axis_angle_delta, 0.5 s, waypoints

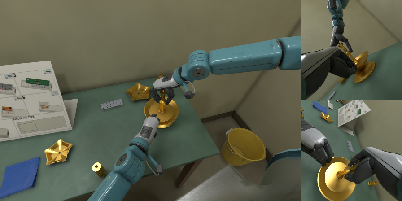R 470 -262 120, -1 0 -100, 78 62 -1, 21, tips 13 25 124, 20 62 125, 3 61 125. L 412 -204 62, 45 -49 -75, -51 54 -67, 0, tips 14 -42 123, 21 -51 125, 4 -50 125. Base. Head -28 49. Camera 140 -36 573, 58 -31 -75, -46 -89 0

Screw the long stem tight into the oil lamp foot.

right position: 0.0 0.1 0.0; rotation: 0.00 0.00 -1.00 48.5; gripper: 0.6; thumb: 0.8 2.9 -1.0; index: 0.0 -2.1 -0.9; middle: 0.1 -0.9 -0.4
left position: 0.0 0.0 0.0; thumb: 0.2 -0.2 -0.1; index: 0.0 0.4 -0.1; middle: -0.1 0.1 -0.1
base: 0.0 0.0 0.0
